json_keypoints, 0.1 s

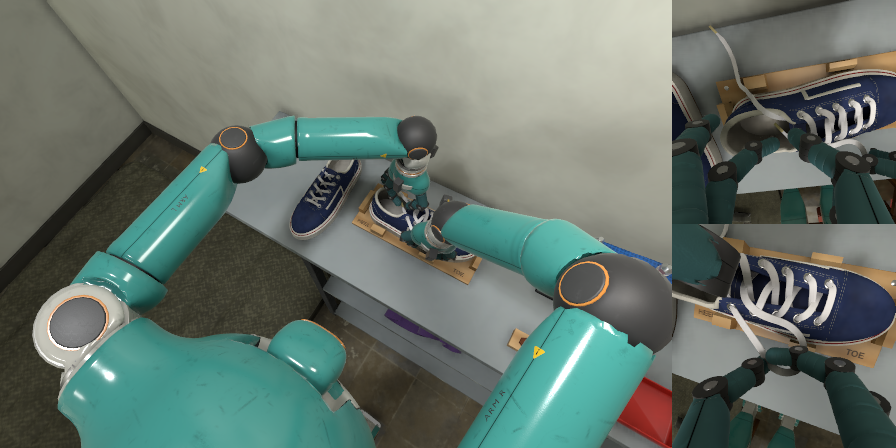R 475 -41 867, 13 21 -97, 29 -94 -17, 14, tips 0 -17 146, 12 -8 133, -12 37 146. L 543 38 891, 0 2 -100, -21 -98 -2, 37, tips 0 12 145, 12 -73 147, -12 -11 147. Base. Camera 144 -131 1693, 31 31 -90, 54 -84 -10
{"right": {"points": [459.9, -66.6, 983.1, 470.4, -24.7, 869.8, 480.3, -57.2, 864.0], "thumb": [0.0, -16.9, 145.6], "index": [11.5, -8.1, 133.2], "middle": [-11.5, 37.4, 146.5]}, "left": {"points": [542.9, 35.6, 1010.6, 536.7, 10.4, 889.9, 549.0, 66.5, 891.3], "thumb": [0.0, 12.5, 145.3], "index": [11.5, -72.6, 146.6], "middle": [-11.5, -11.5, 146.8]}, "base": [0.0, 0.0, 0.000]}

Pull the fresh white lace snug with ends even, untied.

{"right": {"points": [459.9, -66.6, 983.1, 470.5, -25.0, 869.8, 480.2, -56.9, 864.0], "thumb": [0.0, -16.9, 145.3], "index": [11.5, -8.1, 133.0], "middle": [-11.5, 38.0, 146.5]}, "left": {"points": [542.9, 35.6, 1006.4, 536.8, 10.7, 885.8, 549.0, 66.2, 887.1], "thumb": [0.0, 12.4, 145.3], "index": [11.5, -72.5, 146.7], "middle": [-11.5, -11.6, 146.6]}}
